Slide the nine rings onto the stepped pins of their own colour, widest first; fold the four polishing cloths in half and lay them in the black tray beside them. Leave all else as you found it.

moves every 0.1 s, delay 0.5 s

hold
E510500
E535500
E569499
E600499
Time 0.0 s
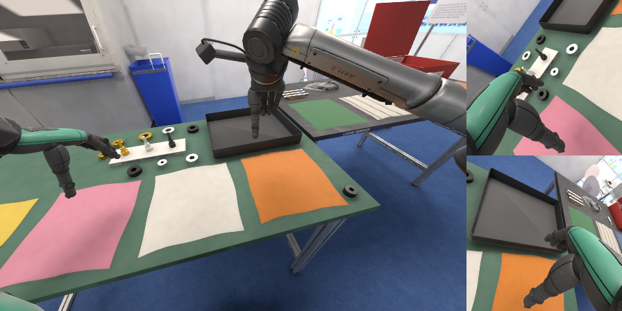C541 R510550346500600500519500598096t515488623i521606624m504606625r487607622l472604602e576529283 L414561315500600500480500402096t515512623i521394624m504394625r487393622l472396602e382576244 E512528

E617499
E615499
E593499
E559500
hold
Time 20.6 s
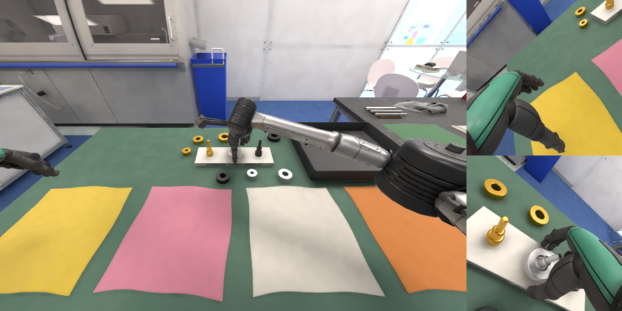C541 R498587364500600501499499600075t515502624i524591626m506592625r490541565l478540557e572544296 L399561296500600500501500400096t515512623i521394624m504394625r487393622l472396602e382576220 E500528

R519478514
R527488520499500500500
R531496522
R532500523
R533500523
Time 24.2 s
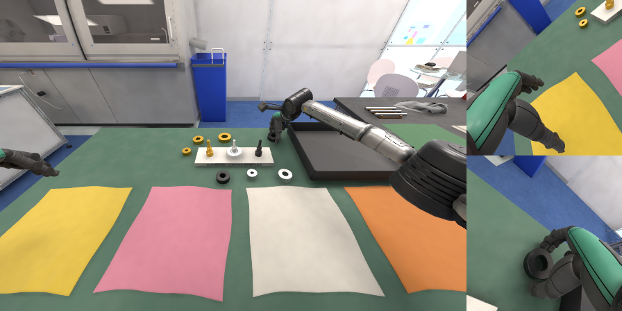C541 R541593395501600500499500600054t515513624i524582626m506581626r490541566l479540559e578545294 L399561296500600500501500400096t515512623i521394624m504394625r487393622l472396602e382576220 E500528

Rt501520496i499490498m500490497
Rt502522496i499487499m500488498r500500497
Ri499487499r500500497l501501498
Rl501501498
Rr500500497l501501498
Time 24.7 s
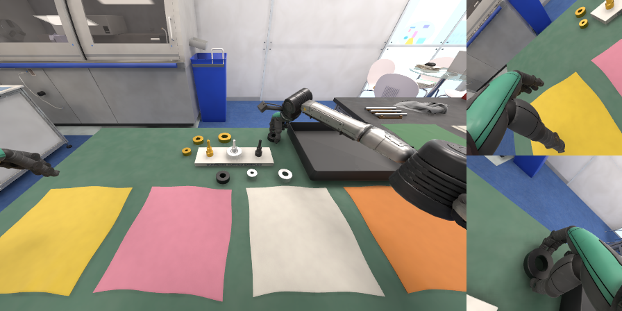C541 R541593395501600500499500600049t515515624i524580625m506579625r490541564l479540558e577545294 L399561296500600500501500400096t515512623i521394624m504394625r487393622l472396602e382576220 E500528

Rl500500498
Rr500501497l500500498
R500495500
R500489500l500501498
R500480500r499501498
R500473499500500501500
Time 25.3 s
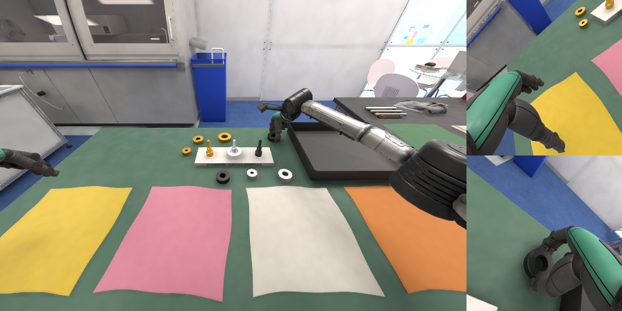C541 R541593395501600500499500600048t515516624i524579626m506578625r490541559l479541554e577545294 L399561296500600500501500400096t515512623i521394624m504394625r487393622l472396602e382576220 E500528

R498467497
R496464495
R492466489
R488471482
R484480476499501500500
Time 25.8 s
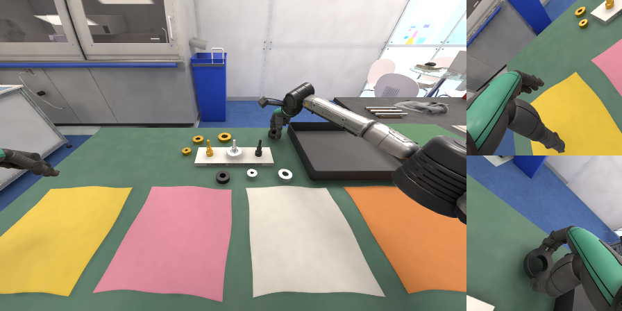C541 R541584395500600500499500600048t515515624i524579626m506577626r490542556l478542551e578542294 L399561296500600500501500400096t515512623i521394624m504394625r487393622l472396602e382576220 E500528

R481488473e510501495
R480494471
R480497471
R482498474
R485499478
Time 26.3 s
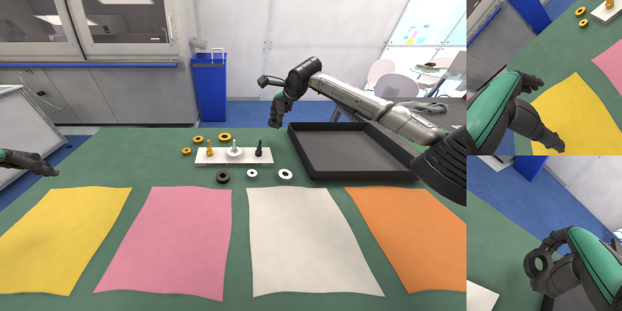C541 R535570386500600500499500600048t515515624i524579626m506577626r490542556l478542551e582536293 L399561296500600500501500400096t515512623i521394624m504394625r487393622l472396602e382576220 E500528

R490499485
R494499491
R497499496
R499499498
hold
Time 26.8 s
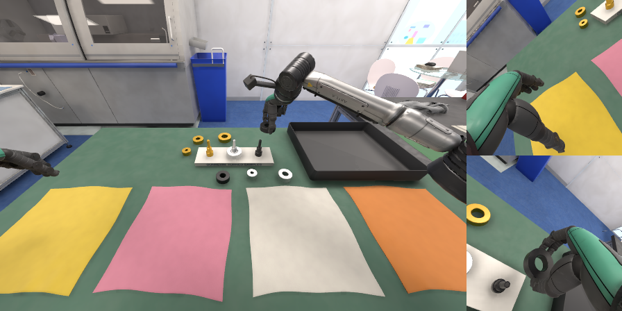C541 R526569373500600500499500600048t515515624i524579626m506577626r490542556l478542551e587537291 L399561296500600500501500400096t515512623i521394624m504394625r487393622l472396602e382576220 E500528

hold
R499499498
R497499495
R495499492
R494498490501500500500
R492499487
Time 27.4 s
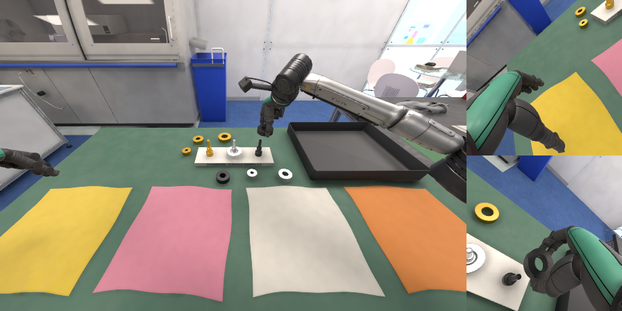C541 R525569371500600499499501600048t515515624i524579626m506577626r490542556l478542551e587537291 L399561296500600500501500400096t515512623i521394624m504394625r487393622l472396602e382576220 E500528

R492500486
R494506489
R497512494
R498516497
R499517499
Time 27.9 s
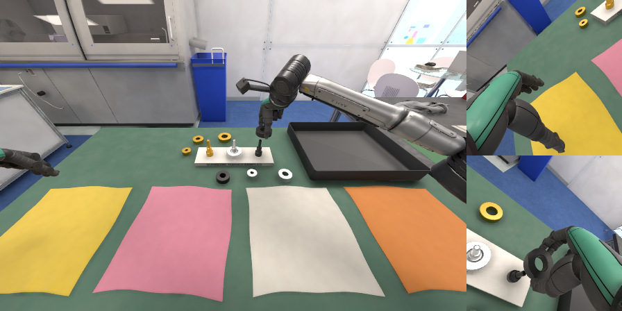C541 R522569368500600500499500600048t515515624i524579626m506577626r490542556l478542551e588538290 L399561296500600500501500400096t515512623i521394624m504394625r487393622l472396602e382576220 E500528

R500517500
R500516500
R500514499501500501500
R500511499
R501508499
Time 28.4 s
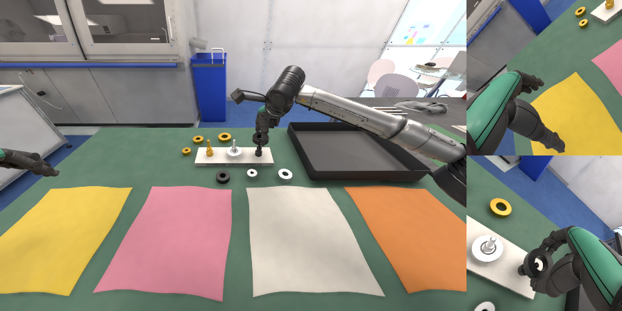C541 R520575364500600500499500600048t515515624i524579626m506577626r490542556l478542551e589540289 L399561296500600500501500400096t515512623i521394624m504394625r487393622l472396602e382576220 E500528

R500504500
hold
hold
hold
R500499499
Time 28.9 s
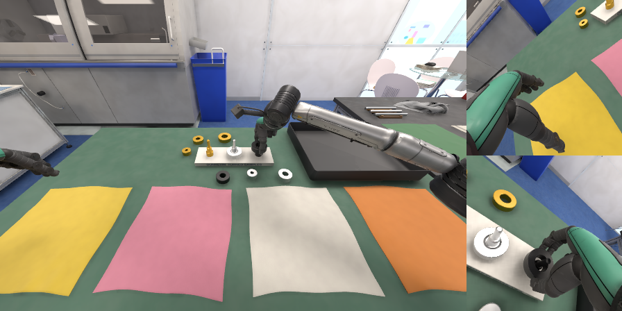C541 R520584364499600500499500600048t515515624i524579626m506577626r490542556l478542551e589544289 L399561296500600500501500400096t515512623i521394624m504394625r487393622l472396602e382576220 E500528

R501501499
R501503499
R500503500
R500503500500500499500
R500503500
R500504500
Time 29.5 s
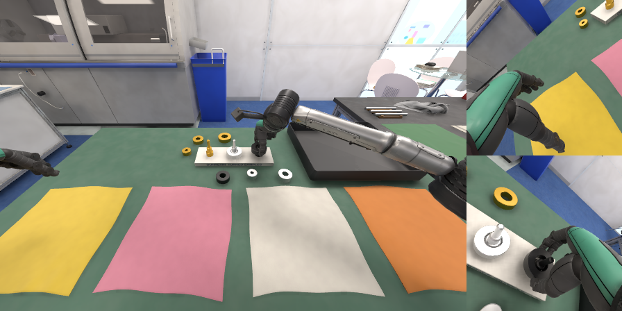C541 R520585364499600501499499600048t515515624i524579626m506577626r490542556l478542551e590544288 L399561296500600500501500400096t515512623i521394624m504394625r487393622l472396602e382576220 E500528

R500504499
R500503499
R500503500
R500503500
R500503499
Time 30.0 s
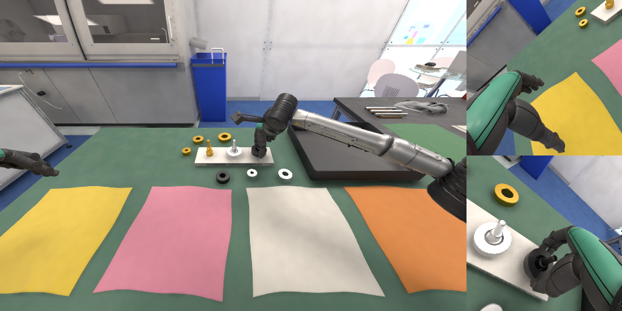C541 R520587364500600500499500600048t515515624i524579626m506577626r490542556l478542551e589545289 L399561296500600500501500400096t515512623i521394624m504394625r487393622l472396602e382576220 E500528

R500503499499500500500
R500505500
R500499500500500500500
hold
hold
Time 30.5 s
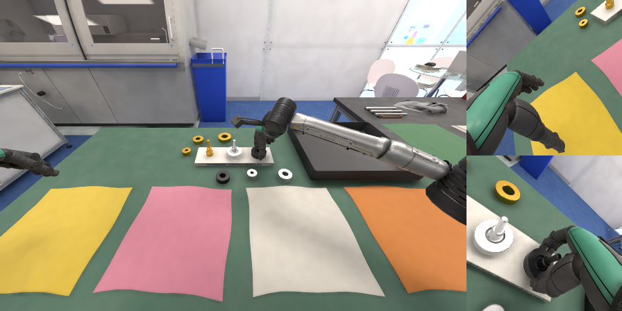C541 R520589364500600501499499600048t515515624i524579626m506577626r490542556l478542551e589546288 L399561296500600500501500400096t515512623i521394624m504394625r487393622l472396602e382576220 E500528

hold
hold
hold
hold
Lr500504501
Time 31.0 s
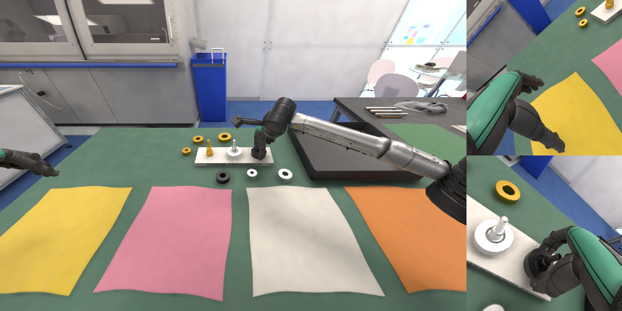C541 R520589364500600500499500600048t515515624i524579626m506577626r490542556l478542551e589545288 L399561296500600500501500400096t515512623i521394624m504394625r487393622l472396602e382576220 E500528

Li501500500m501500500r500524499l501512505
Li502500500m502500500r501558481l504543504
Lr502560455l507563481
Li502500500r503540449l506551455
Ll503523457
Ll500502476
Ll500500494
Lr500499496l500500496
